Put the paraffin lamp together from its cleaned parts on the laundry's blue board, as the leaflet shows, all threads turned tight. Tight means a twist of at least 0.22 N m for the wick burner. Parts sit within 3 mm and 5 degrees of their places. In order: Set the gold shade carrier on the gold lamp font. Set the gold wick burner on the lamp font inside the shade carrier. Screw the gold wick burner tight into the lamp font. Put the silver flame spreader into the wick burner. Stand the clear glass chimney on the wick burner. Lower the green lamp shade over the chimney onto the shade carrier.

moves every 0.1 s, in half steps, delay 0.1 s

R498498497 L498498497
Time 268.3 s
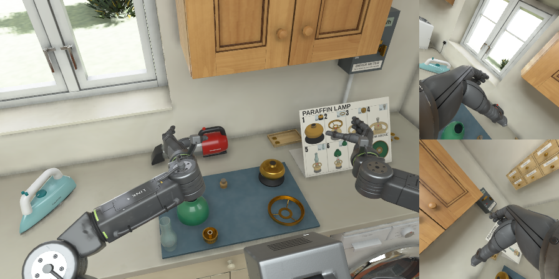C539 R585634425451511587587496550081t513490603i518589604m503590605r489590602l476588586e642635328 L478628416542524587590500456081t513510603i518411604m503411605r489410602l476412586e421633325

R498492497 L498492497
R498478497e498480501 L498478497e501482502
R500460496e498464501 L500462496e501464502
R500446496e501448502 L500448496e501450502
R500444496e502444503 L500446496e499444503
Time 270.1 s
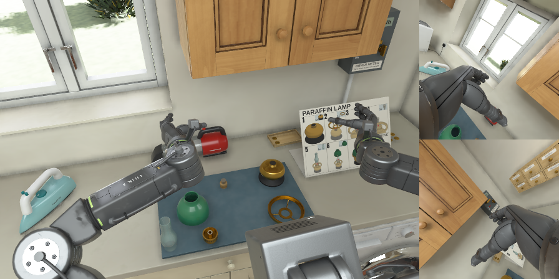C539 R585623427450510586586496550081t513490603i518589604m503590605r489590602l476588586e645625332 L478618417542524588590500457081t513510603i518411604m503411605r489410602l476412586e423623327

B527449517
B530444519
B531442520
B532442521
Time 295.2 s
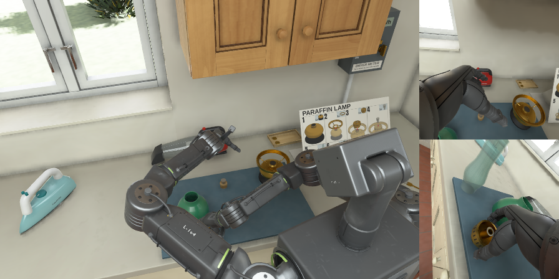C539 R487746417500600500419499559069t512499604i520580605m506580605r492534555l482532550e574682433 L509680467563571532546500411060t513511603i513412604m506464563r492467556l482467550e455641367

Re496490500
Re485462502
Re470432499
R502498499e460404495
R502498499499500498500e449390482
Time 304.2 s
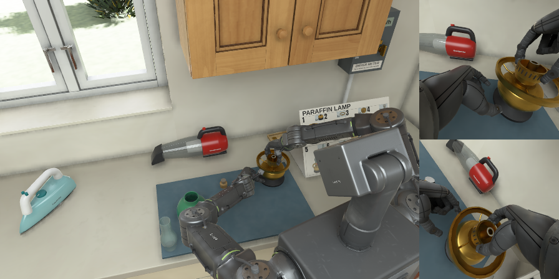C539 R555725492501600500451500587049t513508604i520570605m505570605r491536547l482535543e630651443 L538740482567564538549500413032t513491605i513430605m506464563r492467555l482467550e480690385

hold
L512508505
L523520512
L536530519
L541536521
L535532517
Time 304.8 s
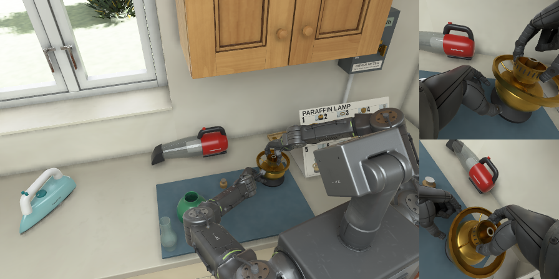C539 R555725492501600500451500587049t513508604i520570605m505570605r491536547l482535543e630651443 L540742484567564537549500413032t513491605i513430605m506464563r492467555l482467550e484692387

L526526513
L515522506
L508518502
L504516500
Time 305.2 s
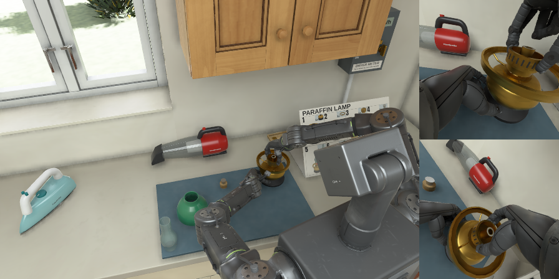C539 R555725492500600500451500587049t513508604i520570605m505570605r491536547l482535543e630651443 L545747486567564537549500413032t513491605i513430605m506464563r492467555l482467550e491695388

L503514498
hold
hold
Lt498501500
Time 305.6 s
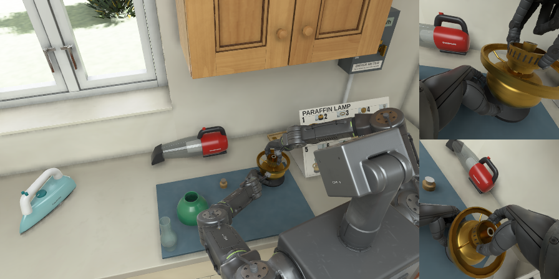C539 R555725492501600500451500587049t512509604i520570605m505571605r491536547l482535543e630651443 L545748487567564538549500413032t515492605i514429605m506464563r492467555l482467550e492696388

Lt497501500i498500500
hold
Lt496501499
R501498497500502500500 Lt495501499
R501498497500514500500 L502510499i497500499
R501498497500534500500 L502512499
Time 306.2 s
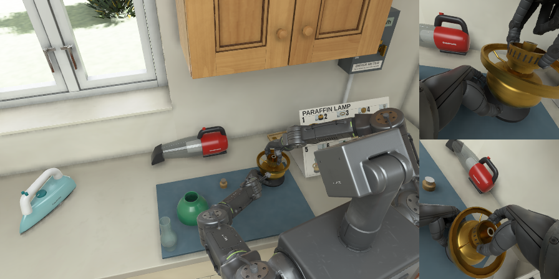C539 R555725491501600500451500587049t512509604i520570605m505571605r491536547l482535543e630651443 L546749487567564538549501413033t514492604i514429605m506464563r492467555l482467550e493696388

R501500497498568501500e461498508 Lt495500500
R501500497500600500500 L501514497i497500500
R501500497500622500500 Lt494500500
R500500496502626499500t503521497e398500511
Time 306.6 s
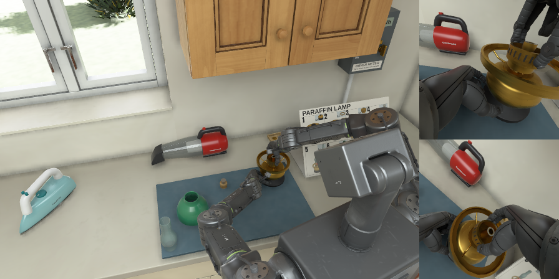C539 R555725491500600499484501599049t511510604i520571605m505571605r491536547l482535543e626651444 L546749487567564538549500413033t514492604i513430605m506464563r492467555l482467550e493696388

R500500496502596499500
R500500496502558499500 L503514496498498501500t493499500
hold
Lt492499500i496499500
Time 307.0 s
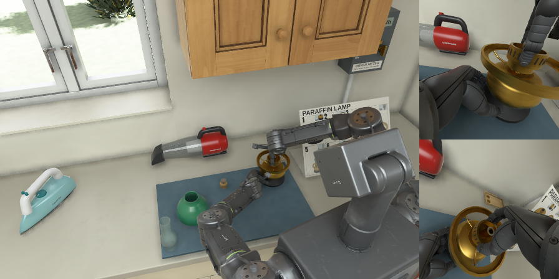C539 R555725491500600500532500595049t512510604i520571605m505572605r491536547l482535543e614651445 L546749487567564538549501413033t514493604i513430605m506464563r492467555l482467550e493696388

hold
hold
R500500500498498501500t502515498i498489499m500490498 Lt492500500i496500500
R500500500498496501500t500505500i499496500m500497500
R501500502497490499500t500499500i500501500m500501500
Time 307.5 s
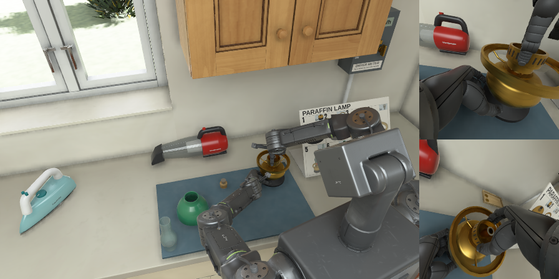C539 R555725491500600500534500594049t512510604i520572605m505572605r491536547l482535543e613651445 L546748486567564538549500413033t514492605i513429605m506464563r492467555l482467550e493696388

R501500502494480501500t500499500i500501500m500501500 Lt491500499
R499500503480444502500t500498500i500502500m500502500e537496498 Lt491501499i496501500
R500500504465406503500t500498500i500502500m500502500
R499500507458376498500t500493500i500506500m500505500r500499501l500500501 Lt491501499
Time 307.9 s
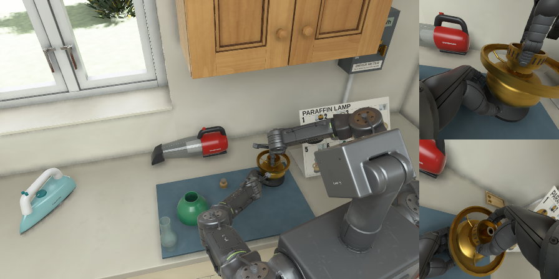C539 R555725491500600497525503597053t513508605i520574605m505574605r491536547l482535543e615651445 L546748486567563538549500413032t514491605i513429606m506464563r492467555l482467550e493696388

R498498508461360496500t500493500i500506500m500506500r500500503l500499503
R496498505475354496500m500506500r500498505l500499502e523530501 Lt497496500i499503500m500500499
R495498503487352498500t500498500i499500500m500501500r500499503l501499504 Lt499490499i501509499m500500498r500499498l500500498
R496498500496352500500i500497500m500497500r500498503l500500503 Lt500483498i501516498m500500497r500500497l501500498
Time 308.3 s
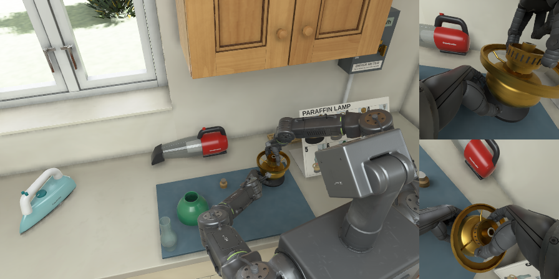C539 R555725491512597478459525588066t512501605i520580605m505581605r491535550l481534545e622653445 L546748486567564538549501413032t513491604i513429606m506464563r492467555l482467550e493697388

R497498499498352501500r500499503 L502514499m500500497
R499498498501350502500e477542504 Lt498487499i499512499m500500497r500500498l501500498
R500500496501350502500l500500501 Lt498491499i499509499m500500497r500500498
R500500496499350503500r500500502 Lt497493500i498506500r500500498l500500498
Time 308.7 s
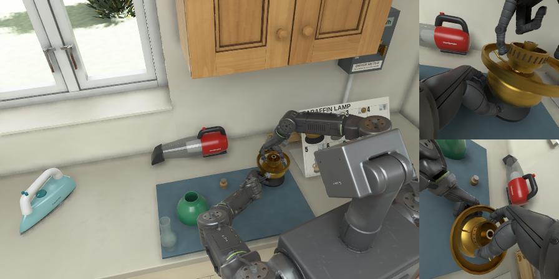C539 R554724491526596490410527533064t512501605i520577605m505578605r491533554l481534548e622660445 L545749486567564538549501413032t516491604i515429606m506464559r492466553l483467548e493697388

R499500494499356503500 Lt497495500i498505500m500500497r500500498l500500498
R500500496499394503500 Lt497496500i498503500m500499498r500499499l500499499
R501502497499436503500l501499501 Lt497497500m500499500
Lt497498500i498502500m500500502r500499501l500499501
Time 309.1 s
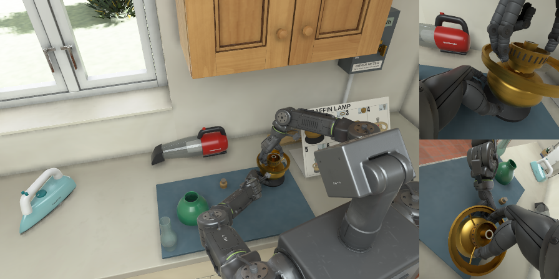C539 R554724491524597510411526462064t512501605i520577605m505578605r491533555l481534549e614665446 L545749486567564538549501413032t516491605i515430606m506463556r492466550l482467546e493697388

Li498501500m500500503r500500502
R502500499 Ll500500502
Lt497499500m500500502r500500502
Rt500502500i500497500m500497500
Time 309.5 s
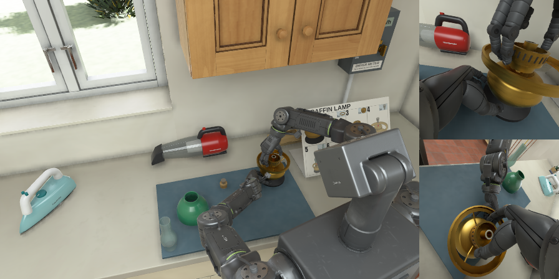C539 R554724491522597512416525452064t512501605i520577605m505578605r491533556l482533550e612666446 L545749486567564538549501413032t516491605i515429606m506463559r492466552l482466547e493697388

R503500501500502500500t500504500i500495500m500495500 Li498500500m500500502l500501501
R503500501500504500500t500504500i500495500m500495500 Lr500500501
R501500502500508500500t500504500i500495500m500495500
R500500500500512500500t500504500i500496500m500495500e499494503
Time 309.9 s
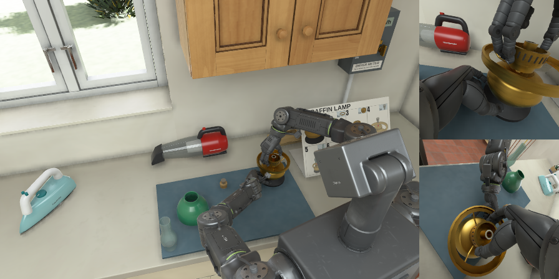C539 R554724491522597512416526453056t512504605i520573605m505573605r491533556l482533550e612666446 L545749486567564538549501413032t516491605i515429606m506463561r492466553l482467548e493697388

R500502500500520500500i500499500m500499500
R501502502500534500500t501511500i499496500m500496499r500501498l500500499
R502500503500572500500t502520499i499492500m500493499r500500497l500500498
R500500504500612500500t502523498i499491499m500491498l501500498e551474497 Ll500500501
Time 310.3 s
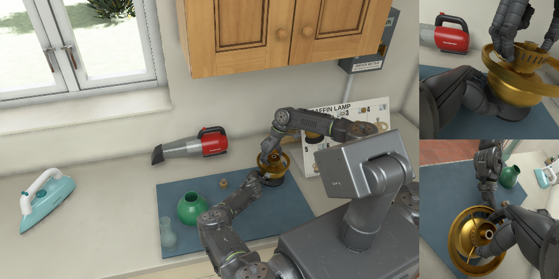C539 R554724491524597510411526463053t512505604i520570605m505571605r491534555l482533549e614665446 L545749486567564538549501413032t516491604i515429606m506463561r492466554l482467549e493697388

R501500506500642500500t502523497i499489499m500489498r500500498l501500498
R503502505500656500500r500500498l501501498
R503502505501662502500i499488499m500488498r500500498
R505502504501664502500t503521497r500500498l500500498e505448497
